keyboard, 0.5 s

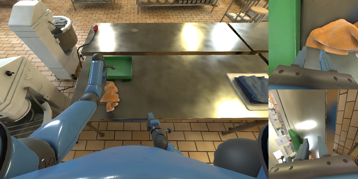R 113 733 248, -10 58 81, 7 82 -57, 28. L -242 721 563, 0 100 0, -5 0 -100, 42. Base. Head 0 57. Camera 788, 0 84 54, 100 0 0

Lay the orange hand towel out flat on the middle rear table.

L> d1 f16 s1
